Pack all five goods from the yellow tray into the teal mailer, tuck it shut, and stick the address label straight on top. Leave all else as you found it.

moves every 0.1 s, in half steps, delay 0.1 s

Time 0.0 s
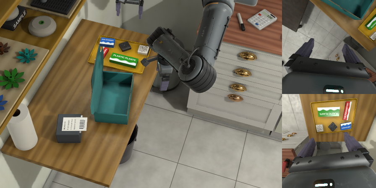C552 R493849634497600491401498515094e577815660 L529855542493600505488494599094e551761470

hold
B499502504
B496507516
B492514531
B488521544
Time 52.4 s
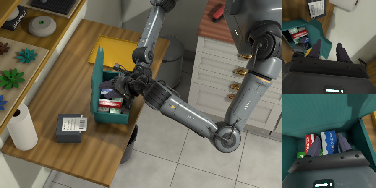C552 R468897558426567508510499599057e532824633 L472833510429559538439421506051e581826453

R510442503500498500500 L492500541
R514428514503492501500 L490500559501500502500
R518428525504484501500 L487498569499500504500
R516452539505476502500 L487500575499500504500
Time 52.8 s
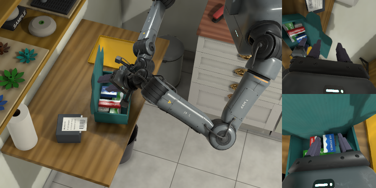C552 R471882561425566504503498600057e532823643 L470833521427557538440420506051e576828459

R515480552508472504500e494460583 L485500576501500504500
R516494556510468503500 L482502573501500504500
R518496555510468503500 L479506570
R518496555510468503500 L473514565501500502500
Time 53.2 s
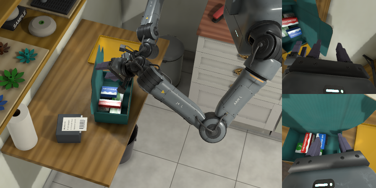C552 R475879573424564491480491598057e530811660 L466834538426555538442419506051e570831468

R518498555509468501500 L471520560
R517498553507468502500 L473522544
R515504548507472502500 L478524527
R509522531504482501500 L481530513
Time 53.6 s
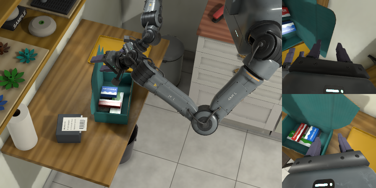C552 R478879584426564478460485591057e530799671 L460838547426555539443418505051e566832474

R505538513503492501500 L487534505
R503538501 L489532500
R502530499 L491526499499500503500
R498516501 L496514499500500511500
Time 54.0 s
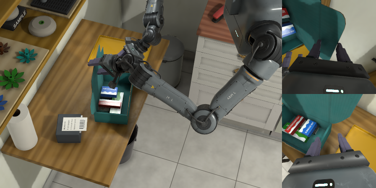C552 R479886586427564475455484588057e531798673 L457846549425554539443418506051e567833476

L500508500502500518500
L506504500503500526500
L509504501503500533500
R505512502 L511506500503500533500
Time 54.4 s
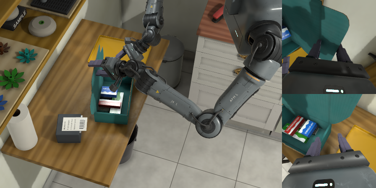C552 R478886586427563474455484588056e531798673 L457846549416538539460408504051e574836472

L510508498503500533500
L510508498503500533500
L513512500503500533500
L523524498503500531500
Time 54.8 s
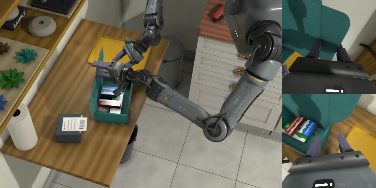C552 R479886586427563474455485588056e531798673 L459846549409513540486401501052e581841472

L533538497501500527500
L539560496500500517500
L537582495499500504500
L521580499499500498500
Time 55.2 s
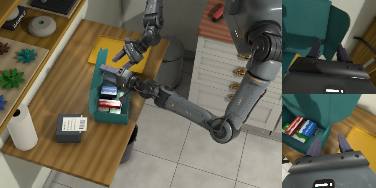C552 R478886586427563474455485588056e531798673 L465853548408498540502400500052e587844473

L502570499500498494500
R503510501504500499500 L490554502500500487500
L487538500498500484500
L492520501498500488500
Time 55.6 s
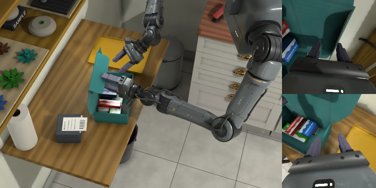C552 R479886586427563474455485588056e531798673 L465865548408502540497400500051e589847476

L500508500
L513488500500500500500
L521466499501500504500
L515450499
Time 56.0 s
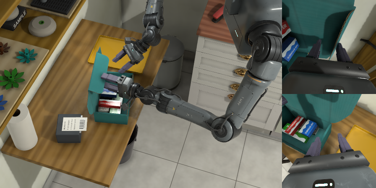C552 R479886586427563474455485588056e531798673 L467862548408503540497400500051e590846475

L500442500
L492446501499500498500
L499458498500500494500
R503506503 L530476489500500489500
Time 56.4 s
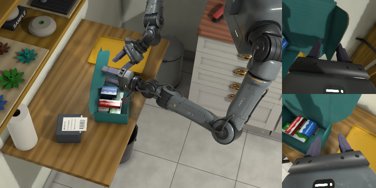C552 R479886586427563474455485588056e531798673 L467851548408505539495400500051e589844471

R503500501 L558494479499500485500
R504492501 L569508466504500477500
R504486501 L559512457511496472500
R500480500 L530516453517492470500
